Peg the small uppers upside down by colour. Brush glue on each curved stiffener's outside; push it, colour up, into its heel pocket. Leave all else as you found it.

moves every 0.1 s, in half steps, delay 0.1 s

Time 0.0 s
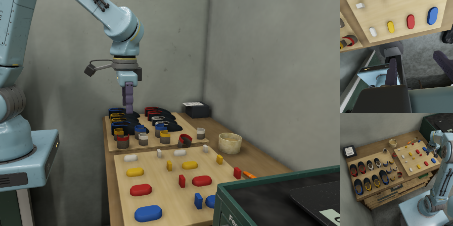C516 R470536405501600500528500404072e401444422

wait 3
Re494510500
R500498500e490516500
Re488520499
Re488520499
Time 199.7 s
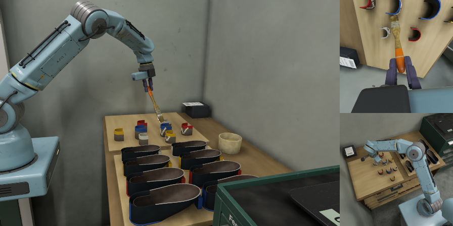C516 R477546525517599502421515440016e432475454

R494476508
hold
hold
hold
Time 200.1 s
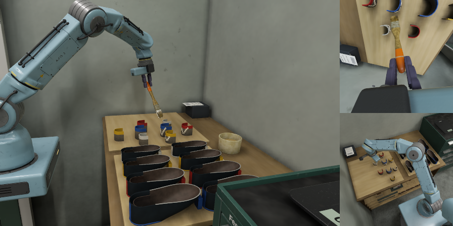C516 R477543526517599502421515440016e431475454

hold
R519498483498490498500
R540496464496476498500e517506473
R564498441492464498500e528510459
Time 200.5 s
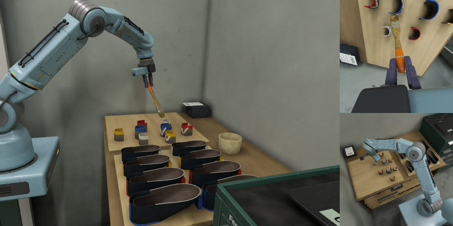C516 R480542524518598502425515435016e431475454

R579502425490454498500
R586504416490450498500
R588506416490450498500
R589506418490450496500
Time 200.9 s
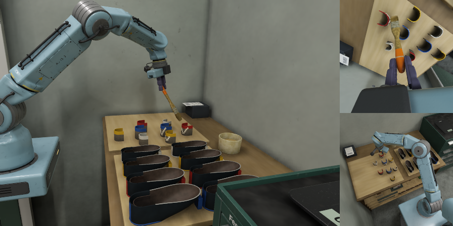C516 R499543505519598502456510411016e439478442

R588508416492452496500e534526450
R588506416492452494500e534530450
R588506416492454494500e532532457
R587506418492456494500e532534461
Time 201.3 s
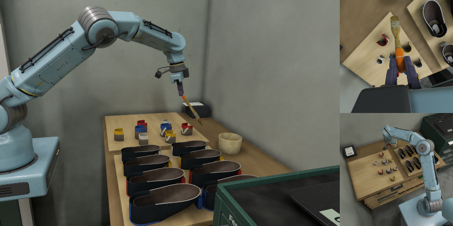C516 R516544489521598502487505401016e445483434

R587508420494456494500
R579516429494460494500
R568524441496468494500
R552538462496478496500
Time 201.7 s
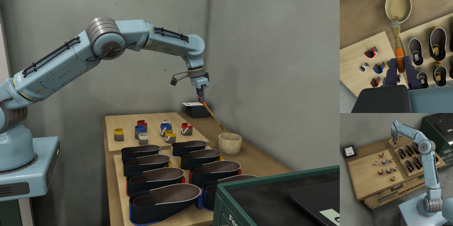C516 R536548470525597505520500402016e454494425

R537550480498488496500
R522548497500494498500
R512536499
R506528504
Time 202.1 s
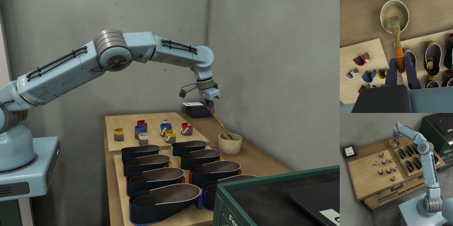C516 R542557467525597506526499403016e458501425

R506522504
R504516502
hold
R500500500
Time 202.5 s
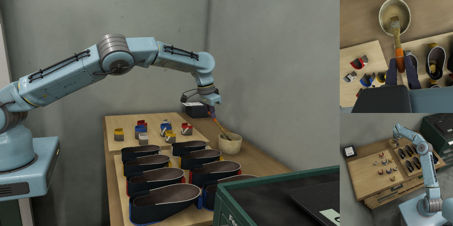C516 R543561468526597506526499403016e459502425

R500498500
R498492500
R496484500
R494478498
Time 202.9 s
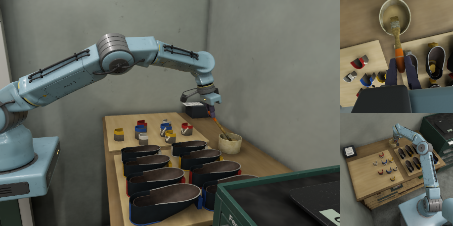C516 R542559468526596506526499403016e458501425

R492476496
R492474496e494488492
R490472500e492488494
R476464509500504500500e484474499
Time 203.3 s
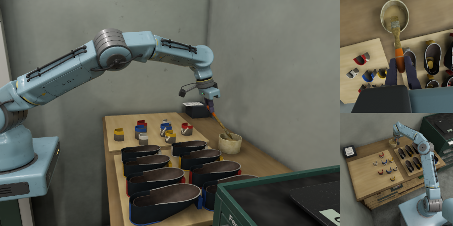C516 R540554467526596506526499403016e457498424

R457456524500510502500e474458501
R436458541502520502500
R418472558504526504500
R405484568504530506500
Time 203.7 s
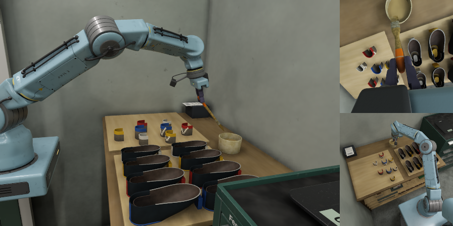C516 R527546476525597504513501401016e450487425

R399492574506532506500
R399496574506532506500
R399496576506532506500e463466532
R399494576506534504500e465470534
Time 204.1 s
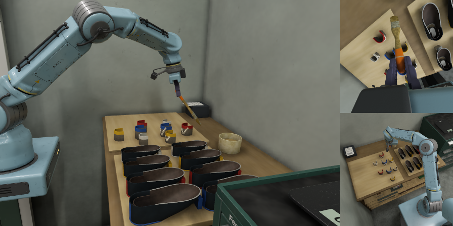C516 R505544493522598503488506401016e440478432

R399494574506536504500
R399494576506534504500
R399496578506534504500
R401496574508536504500
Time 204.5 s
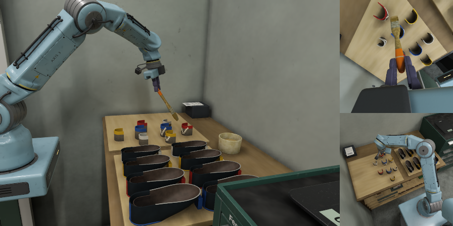C516 R483543510519598502463509408016e432472441

R399494574508536504500e468486541
R401494574508536504500e470492543
R403498572508536504500e468492547
R409502566506534502500e470494545
